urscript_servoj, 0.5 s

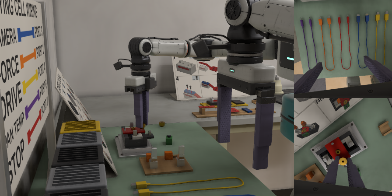R joints 84 45 -80 82 85 -95 73, 532 -283 84, 0 0 -100, -58 -81 0, 24. L joints 103 58 -84 120 -76 101 -107, 373 240 181, 0 0 -100, 17 -99 0, 128. Torso joints 332. Base. Camera 596 852 420, -7 -97 -21, -100 8 -2
servoj([1.4727, 0.7838, -1.3998, 1.4394, 1.4889, -1.6659, 1.2668]) # right
rq_move(207) # right
servoj([1.7948, 1.0196, -1.4711, 2.0984, -1.3207, 1.7566, -1.8626]) # left
rq_move(0) # left
set_torso([0.332])
set_base([0.000, 0.000, 0.0000])

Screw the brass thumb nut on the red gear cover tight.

servoj([1.4928, 0.7869, -1.4169, 1.4374, 1.5074, -1.6613, 2.4466]) # right
rq_move(228) # right
servoj([1.8033, 1.0168, -1.4659, 2.0928, -1.3107, 1.7660, -1.8623]) # left
set_torso([0.327])
set_base([0.000, 0.000, 0.0001])
